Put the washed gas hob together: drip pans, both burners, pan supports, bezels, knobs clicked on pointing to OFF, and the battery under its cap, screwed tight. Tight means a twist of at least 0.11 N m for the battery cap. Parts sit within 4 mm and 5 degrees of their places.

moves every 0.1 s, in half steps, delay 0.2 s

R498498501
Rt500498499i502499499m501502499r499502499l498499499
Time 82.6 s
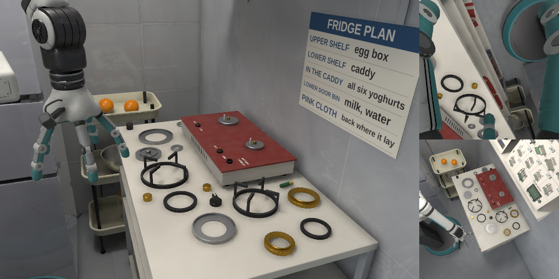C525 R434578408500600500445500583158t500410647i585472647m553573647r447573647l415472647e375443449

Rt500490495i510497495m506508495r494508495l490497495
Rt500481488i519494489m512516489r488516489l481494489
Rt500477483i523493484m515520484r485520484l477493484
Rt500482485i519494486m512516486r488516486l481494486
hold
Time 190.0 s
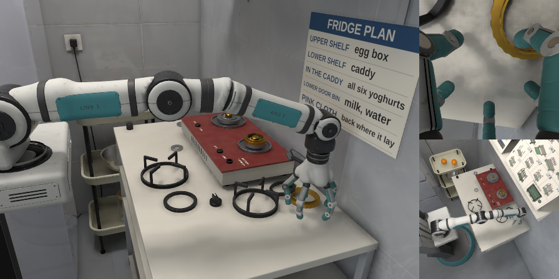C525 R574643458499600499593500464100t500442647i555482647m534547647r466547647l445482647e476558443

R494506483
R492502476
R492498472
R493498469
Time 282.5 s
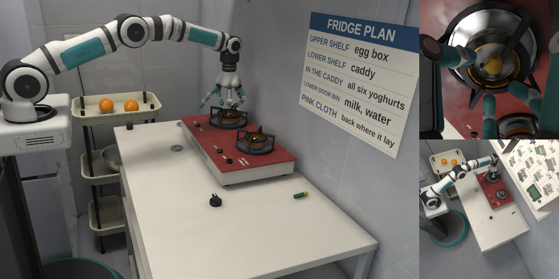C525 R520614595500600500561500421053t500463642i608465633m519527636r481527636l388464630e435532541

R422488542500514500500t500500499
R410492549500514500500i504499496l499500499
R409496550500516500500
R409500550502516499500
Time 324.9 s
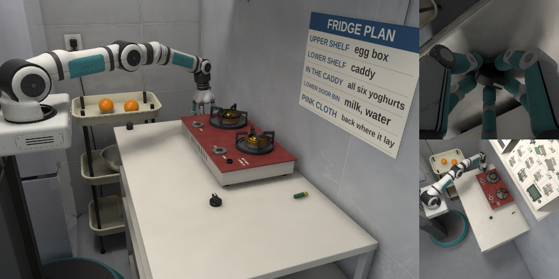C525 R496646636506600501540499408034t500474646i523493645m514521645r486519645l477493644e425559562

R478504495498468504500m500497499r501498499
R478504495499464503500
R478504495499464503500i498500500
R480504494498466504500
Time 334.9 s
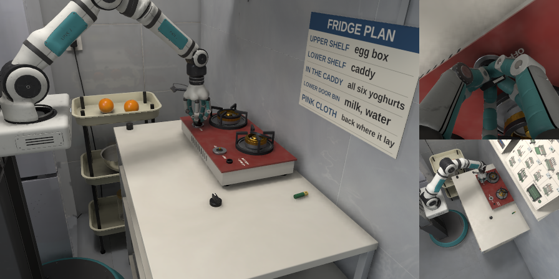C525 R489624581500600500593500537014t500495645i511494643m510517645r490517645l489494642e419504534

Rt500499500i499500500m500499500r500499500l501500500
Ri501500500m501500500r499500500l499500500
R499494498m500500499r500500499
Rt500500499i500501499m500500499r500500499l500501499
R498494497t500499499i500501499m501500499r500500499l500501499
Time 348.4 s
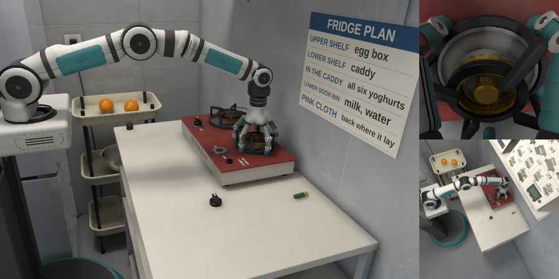C525 R543629535501600500575500566132t500426647i570477646m544559647r457560647l429478647e448536515

R496504498
hold
hold
R496502498t500512501i481507501m488485501r511484501l519505501
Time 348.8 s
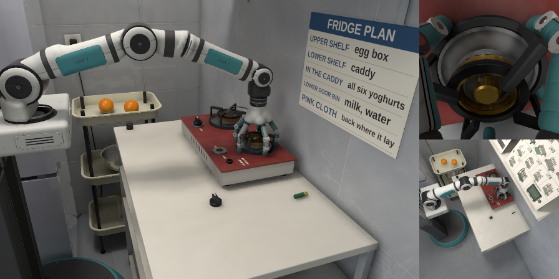C525 R543629535500600500579500562135t500424647i572477646m544561647r456561647l428477647e448537515

Rt500499500i500500501m500500501r500500501l500500501
Ri501500500m500501500r500501500l499500500
Rm501500500r500501500
Rt500499500i500500499m501500500l499500500
R496498498i501500500r499500500
R496490498t500495500i504498500m502503500r497503500l496498500
R498478497500500500500t500494500i507498501m504506500r495506500l495498500
R497456495i505498501m503505500l496498500
R492438491t500498500m501502500r499502500
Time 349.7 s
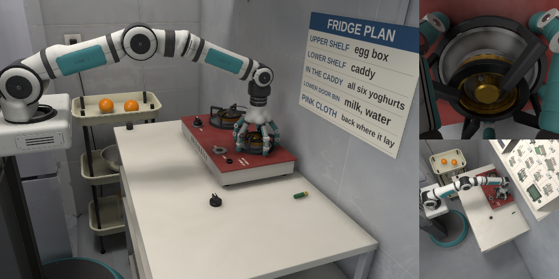C525 R543627535500600500579500562144t500419647i576475646m547564647r453565647l424476647e447536515

R486432478500502500500i499500500
R478434462500504500500t500505500m499499500l502500500
R469448446500506500500t500509500i495502500m497496500r502496500l506501500
R464464435501508502500t500511500i493503500m495494500r504494500l509502500
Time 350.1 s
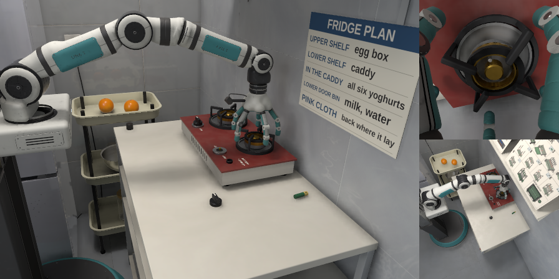C525 R541614531500600500580500560148t500418647i578474647m548566647r452567647l422475647e443525512

R462478432499508503500t500508500i491503500m494492500r506491500l510503500
R460488428498508501500t500506500i490503500m493491500r506491500l510504500
R460494428500510500500t500504500i489503500m493491500r507491500l511504500
R460496428500510500500t500504500i489504500m493491500r507491500l511504500
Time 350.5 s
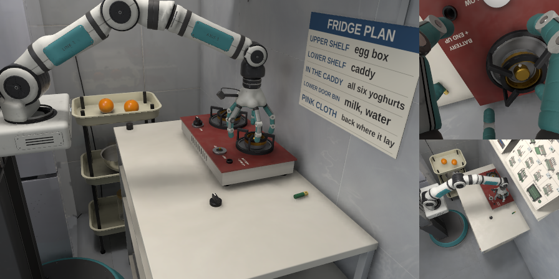C525 R532609516500600500583500555127t500429647i569478647m542558647r457559647l433478647e436512505

R459498427500508500500t500505500i489504500m493491500r507491500l511504500
R459498427500508500500t500506500i489504500m493490500r507490500l511504500
R460498428498508501500t500507500i489504500m493490500r507490500l511504500
R460500428498508501500t500508500i489504500m493490500r507490500l512503500
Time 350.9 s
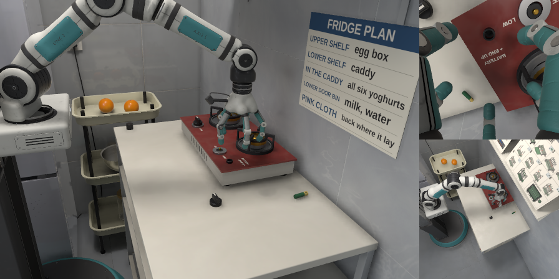C525 R523608500500600500587500549105t500435647i556482647m534547647r465548647l445483647e430504498

R460502428500510500500t500509500i489504500m493490500r507490500l511503500
R460504428500510500500t500509500i488503500m493490500r507490500l511503500
R460514433498508501500t500509500i488503500m493490500r507490500l511504500
R462528436498508501500t500510500i488504500m493490500r507490500l511504500
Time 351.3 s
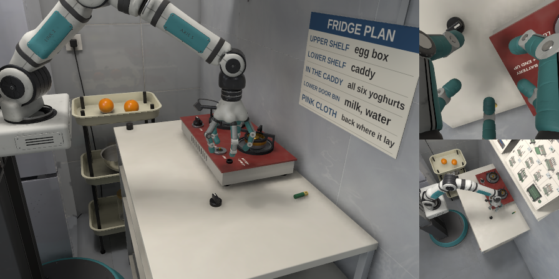C525 R514609484500600500590500543080t500445647i544486647m526536647r473537647l458486647e424499492

R468544445501506502500t500511500i489504500m493490500r507490500l511504500
R475558457500504500500t500511500i490504500m497496500r504494500l505502500
R482564471498504501500t500511500i495502500m497495500r503495500l505502500
R490560485t500511500i496501500m498497500r502497500l504501500
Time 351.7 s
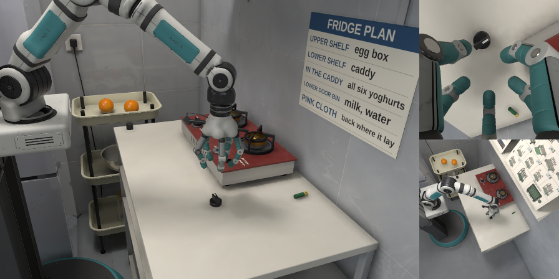C525 R507619472499600500592500539054t500458647i531490647m519525647r481526647l470490647e424499487

R494544494t500506500i499500500m499499500r501499500l501500500
R496526498t500506498i491503497m494492497r506492497l509503497
R497510499t500502500i499500500m499499500r501499500l501500500
Rt500502499i498501499m499498499r501498499l502500499
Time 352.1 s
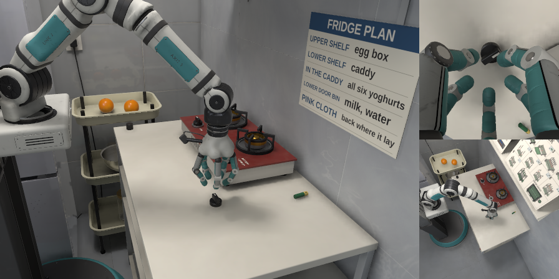C525 R506629470499600500593501538043t500468647i526492647m517523647r483523647l473491646e428503485

Rt500509496i490503495m494492495r506492495l510503495
Rt500501500i502499501m501502501r499502501l498499501
R498500501t500501500i499500500m499500500r501499500l501500500
R499512503501500497500t500505499i493502497m496494497r505494497l507503497
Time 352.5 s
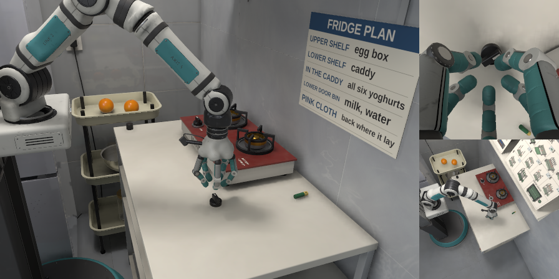C525 R506630470499600500593501538029t500474644i519494644m512517644r488517644l480493644e428503485

R499528503t500500501i504499501m503503501r498504501l496499501
R498544501501500497500r497505502
R500550500t500496502m505507503
R500540500
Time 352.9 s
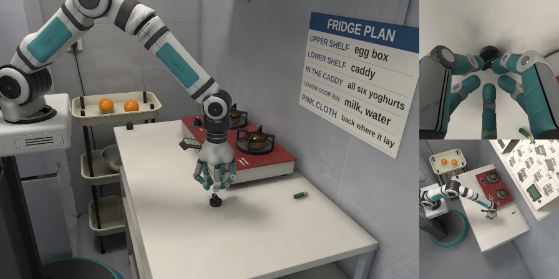C525 R506636470500600500593500538033t500474646i522493645m514519645r486519645l477493645e431506485

R498526501t500501501i500500501m500500501r500499501l500500501
R496514500t500505500i496501500m497497500r503496500l503501500
R497504499i496501500l504501500
Rt500506500i495501500m497496500r503495500l504501500
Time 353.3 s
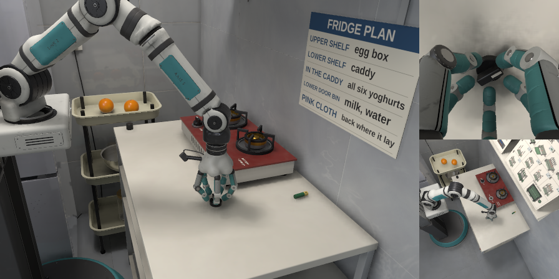C525 R506643470501600500593499538036t500474647i525492647m516521647r485521647l475492646e434510484

Rt500505500i496501500m497496500r503495500l504501500
Rt500505500i496502500r503495500l504501500
Rt500505500i500501500m497496500r501499499l499500500
Rt500505500m500500499l499500500
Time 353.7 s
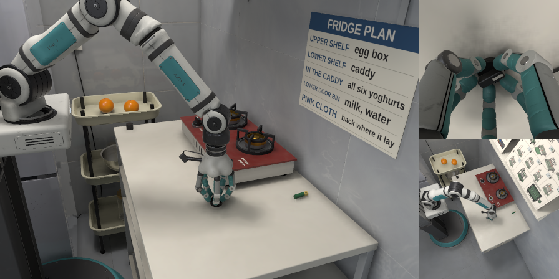C525 R506643470501600500593499538025t500481647i521493647m513518647r488517647l478492647e434510484

Rt500505500m500500499r500500499
Rt500505500
Rt500505500
Rt500505500
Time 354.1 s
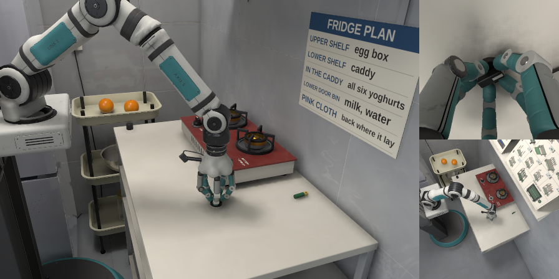C525 R506643470501600500593499538021t500487647i521493647m512518647r488517647l477492647e434510484

Rt500505500
Rt500505500
Rt500503498i495502498m498497498r502496498l504502498
Rt500508494i486504493m493488493r508488493l513505493
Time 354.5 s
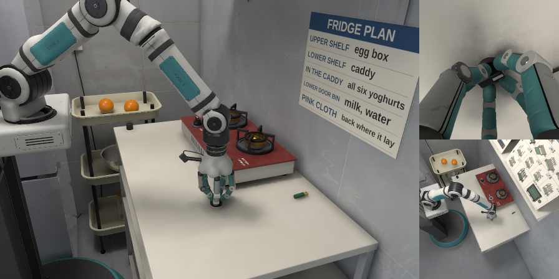C525 R506643470501600500593499538018t500492647i522493647m512518647r488517647l477492647e434510484

Rt500514490i479507488m488481488r513481487l521507488
Rt500516489i480508487m487480486r514480485l522508487
R498486501i488508492r512480486l516508491
R499468503t500514490i490508493r512479485l507508495
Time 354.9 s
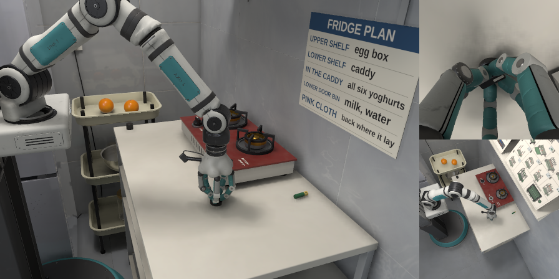C525 R506643470501600500593499538013t500494645i512494643m510517645r491516646l488493642e434510484

R498442508t500514491i491508494m488480486l506508496
R497424518l506509496
R501418535
R503424554i491509494r511478485l505510496
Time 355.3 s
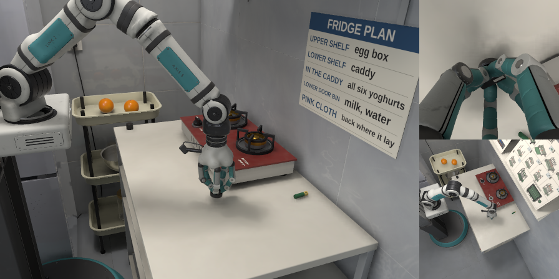C525 R506632472501600500593499538013t500494645i512494643m510517645r491516646l488493642e429504486

R504440573
R503458583501498502500i492510493m489479486r511478484
R502476591
R505490594i493511494r511477484l504511496
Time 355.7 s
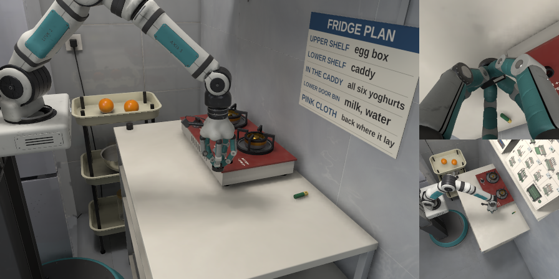C525 R508619488500600500592500538013t500494645i512494643m510517645r491516646l488493643e424498493

R503496595
R502500593t500514490i493512494m489478485l504512496
R502504591
R504508582500500500500
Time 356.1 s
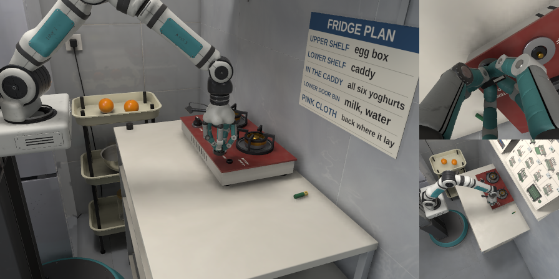C525 R509618509500600500592500539013t500494645i512494643m510517645r491516645l488494643e424498502

R503510557i494512494m489477484r510477484l503513496
R499512532
R500506512i494513495l502513497
hold
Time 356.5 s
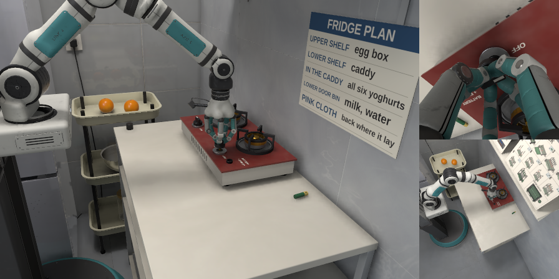C525 R510620522500600499592500539013t500494645i512494643m510517645r491516645l488494643e426501508

R499498498i495514495m490477485r510476484l501514497
hold
hold
R498502497i496515494m491476484r509475483
R498508497500502500500
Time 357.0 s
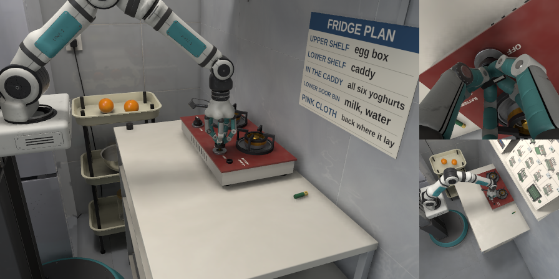C525 R510620523500600500592500539013t500494645i512494643m510517645r491516646l487494643e426501508

R497512499
R497512499
R499514498
R497516499
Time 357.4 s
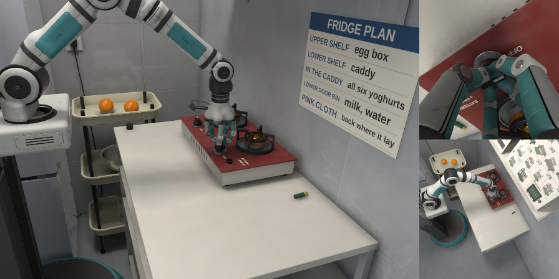C525 R510623523500600500593500538013t500494645i512495643m510517645r490516645l487494643e427502508

R497516499
R497522499
R497526499i486506490m489482488r512481487l513507491
R497528499
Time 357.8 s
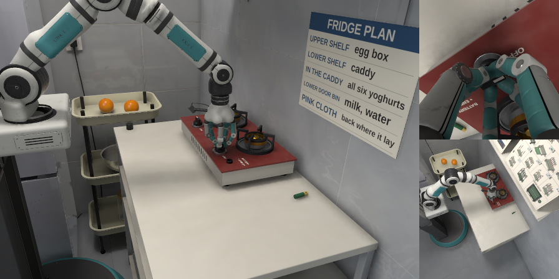C525 R510624523501600500593499538013t500494645i512494643m510516645r490516645l487494642e428503508

R497528499
R497526499
R497518499
R497508499
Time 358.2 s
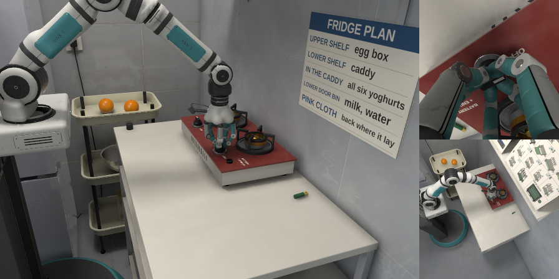C525 R510625523501600500593499538012t500495644i511494642m508517644r492516645l489493642e428503508

R497500499
R497492499
R497492499
hold
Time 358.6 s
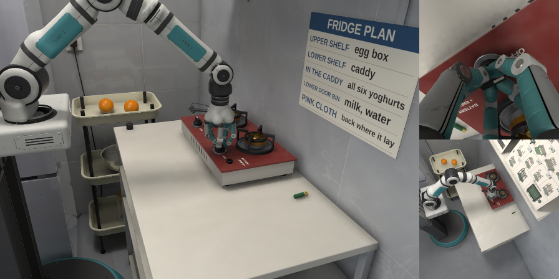C525 R510624523500600500593500538012t500494644i512494642m508517644r492516645l488493642e428503508

hold
R497492499t500507496i493503496m495490495r506490494l506504496
Rt500499500i499500500m500499500r500499500l501500500
R497492499i501500500m500500499r499500500l499500500
Rm500500499r500500499
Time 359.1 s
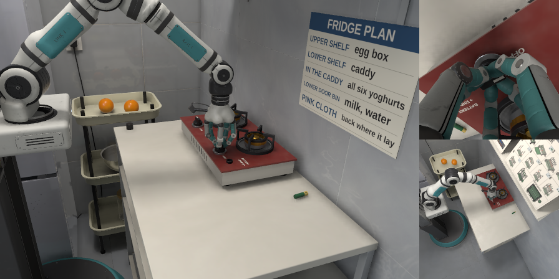C525 R510624523500600500593500538014t500493645i512493643m509518645r491517645l488493642e428502508

Rt500500499i500500499m501500499r500500499l500501499
R499494498t500501499i499501499m500498499r501498499l501501499
R499482498t500497500i502500500m502501500r499501500l498500500
R500470500500502500500t500491501i508499501m506505500r495504500l492499501
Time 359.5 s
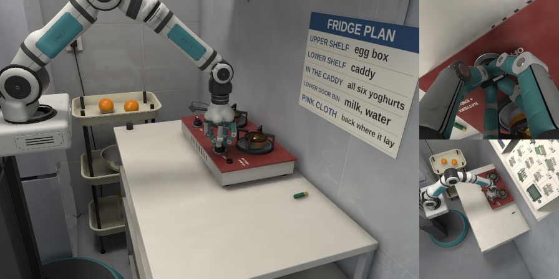C525 R510623523500600500593500538017t500492644i514493643m509519645r490519646l486492643e427502508

R509460506500510500500t500482502i513497503m509509502r491508501l486497503
R518456514500518500500t500480502i517496503m510510502r490510501l483497503
R527462521500526500500t500482501i517496502m510510501r490511501l483496503
R535474525500532500500t500485500i516496501m509510500r492510500l484496501
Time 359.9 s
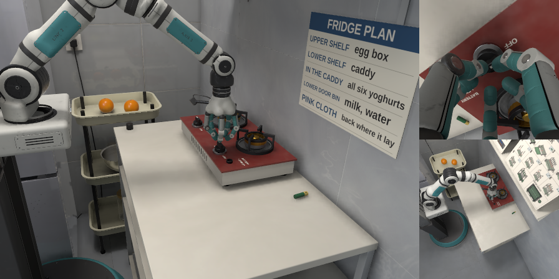C525 R512615524500600500595500531039t500477646i525491645m517526646r483524646l475490645e426501508

R539482528502534499500t500487500i514496501m509510500r492510500l486496501
R539486528502534499500t500488500i513496500m508510500r492510500l487496500
R539488528500534500500t500488500i512496500m508510500r492510500l487496500
R539492528500536500500t500489500i512496500m507510500r493510500l487496500
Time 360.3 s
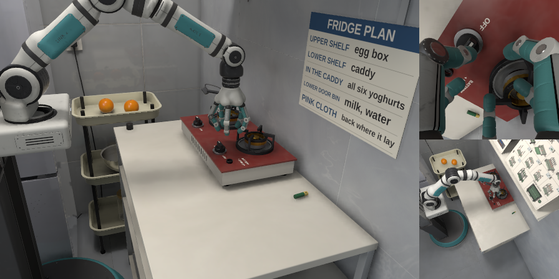C525 R521611531500600500600500506071t500460646i542486646m527537646r474536646l458486646e430505511

R539494528502536499500t500489500i512496500m507510500r493510500l488497500
R538494526502534499500t500490500i511497500m507509500r493509500l489497500
R536494527500534500500i507498500m504506500r496505500l494498500
R537496529500534500500t500496500i503499500m502502500
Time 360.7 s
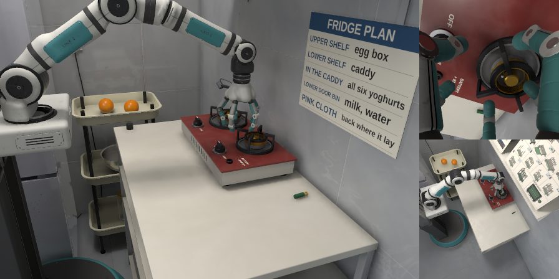C525 R530609537500600500598500478099t500446646i556482646m535548646r466547647l443482646e436514514

R538498526501532497500i499500500m499500500r500499500l501500500
R534498524501530497500i498501500m499498500r501499500l502501500
R525496517500524500500i497501500m498498500r502498500l503501500
R515498509500514500500i497501500m498497500r502498500l503501500
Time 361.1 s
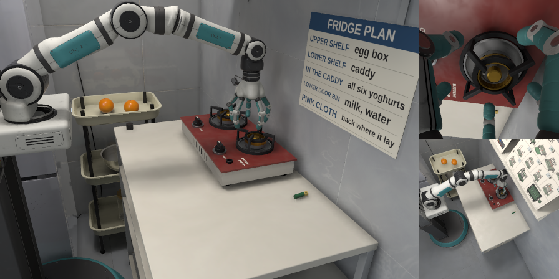C525 R538609543500600500589500454104t500442646i558481646m536550646r464549647l442481646e442524518

R507498503502506499500
R500498500
Rm499499500
hold
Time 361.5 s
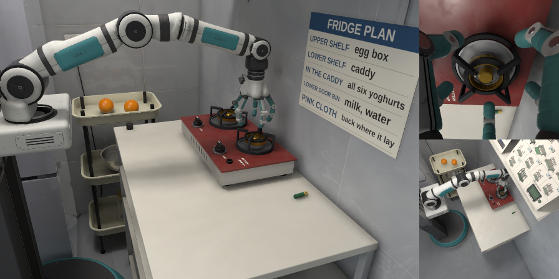C525 R541609545500600500586500448101t500442646i555482646m535548646r466547647l444482646e443528518

hold
B500493500
B500482500
B500470500
B500459500
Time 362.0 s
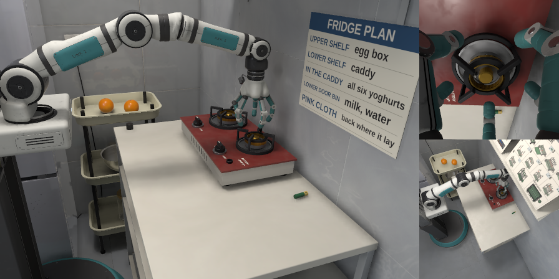C525 R541609544500600500586500449100t500442646i555482646m534547646r466547647l444482646e445528515

B500449500
B500443500
B500439500
B500438500
